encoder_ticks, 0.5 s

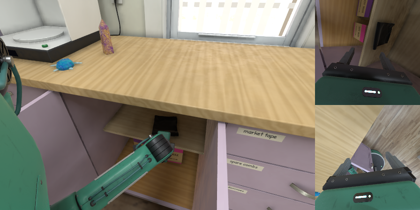R joints 109 13 -87 70 -75 103 -120, 642 -17 1081, 0 0 -100, 0 -100 0, 110. L joints -13 -6 7 113 -34 -68 136, 455 372 562, 43 52 -74, 46 58 67, 79. Torso joints 510. Camera 219 -20 1133, 36 71 -61, 88 -47 -2
3291,2192,1063,2847,1199,3223,682,110,1899,1976,2127,3334,1667,1279,3597,79,510

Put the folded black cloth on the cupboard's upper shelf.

done
